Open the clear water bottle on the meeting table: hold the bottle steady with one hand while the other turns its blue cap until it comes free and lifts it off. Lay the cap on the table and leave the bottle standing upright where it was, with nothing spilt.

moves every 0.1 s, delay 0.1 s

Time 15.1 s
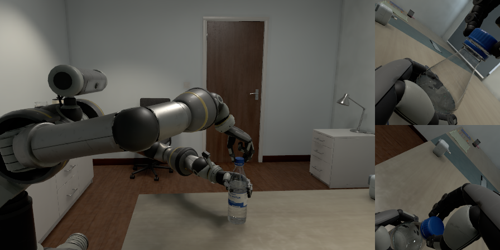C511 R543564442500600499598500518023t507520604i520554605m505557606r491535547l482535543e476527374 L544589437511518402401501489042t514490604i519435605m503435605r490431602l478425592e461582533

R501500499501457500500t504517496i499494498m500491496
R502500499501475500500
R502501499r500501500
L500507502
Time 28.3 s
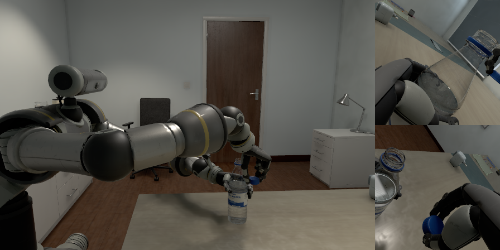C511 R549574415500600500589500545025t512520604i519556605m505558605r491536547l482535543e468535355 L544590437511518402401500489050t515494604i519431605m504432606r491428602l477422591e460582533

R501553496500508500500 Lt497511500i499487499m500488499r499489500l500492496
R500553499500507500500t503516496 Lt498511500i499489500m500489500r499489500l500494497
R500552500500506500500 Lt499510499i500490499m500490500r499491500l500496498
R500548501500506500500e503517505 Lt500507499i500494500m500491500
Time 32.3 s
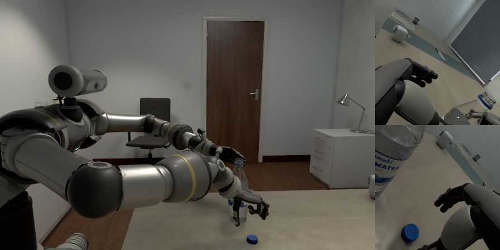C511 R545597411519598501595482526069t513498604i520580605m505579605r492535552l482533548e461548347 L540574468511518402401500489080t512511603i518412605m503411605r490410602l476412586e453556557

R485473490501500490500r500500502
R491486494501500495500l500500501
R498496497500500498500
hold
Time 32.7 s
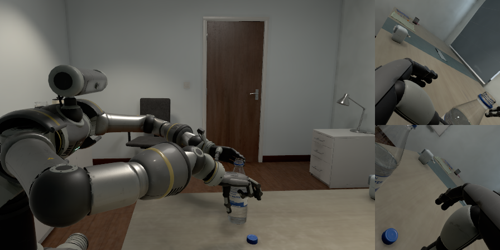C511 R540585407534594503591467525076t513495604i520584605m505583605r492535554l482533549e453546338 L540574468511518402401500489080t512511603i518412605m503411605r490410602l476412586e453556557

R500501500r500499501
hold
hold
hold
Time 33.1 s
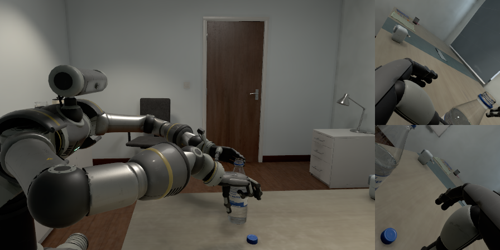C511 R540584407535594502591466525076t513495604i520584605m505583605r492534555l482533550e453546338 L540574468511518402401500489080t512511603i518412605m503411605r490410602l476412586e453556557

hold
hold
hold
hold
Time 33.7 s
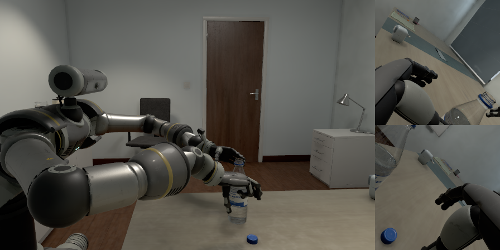C511 R540584407534594502591466525076t513495604i520584605m505583605r492534556l482533550e453546338 L540574468511518402401500489080t512511603i518412605m503411605r490410602l476412586e453556557

done
